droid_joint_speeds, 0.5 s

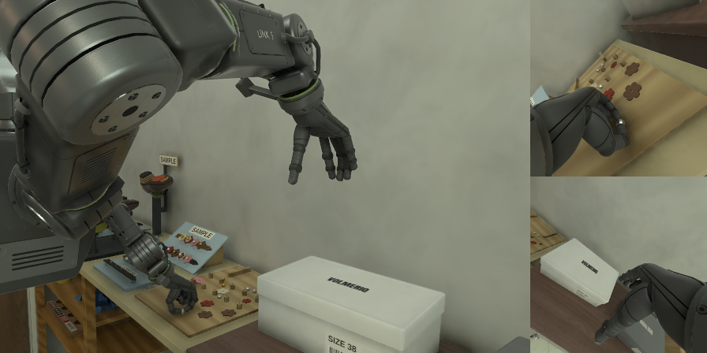R joints 37 121 -12 124 112 -64 26, 372 -373 419, 0 0 -100, 100 0 0, 81, tips 13 -10 103, 18 89 104, 3 90 105, -11 90 102, -24 88 86. L joints 69 37 -112 120 18 -76 103, 421 87 8, 0 0 -100, -100 2 0, 3, tips 15 -27 90, 16 -47 91, 6 -37 60, -9 -34 54, -18 -32 49. Torso joints 758. Base. Camera -104 -767 494, 68 72 -13, 73 -68 2

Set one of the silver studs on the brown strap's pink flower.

[0.00, 0.00, -0.01, 0.01, 0.00, 0.00, 0.00, 0.00, 0.000, 0.000, 0.000, 0.000, 0.000, 0.000, 0.000, 0.000, 0.000, 0.000, 0.000, 0.000, 0.000, 0.000, 0.000, 0.25, 0.21, 0.03, 0.25, 0.22, -0.02, -0.10, 1.00, 0.001, -0.003, 0.000, 0.001, 0.005, -0.001, 0.000, 0.000, -0.006, 0.000, 0.000, -0.005, 0.000, 0.000, -0.005, 0.002, 0.000, 0.000, 0.000]
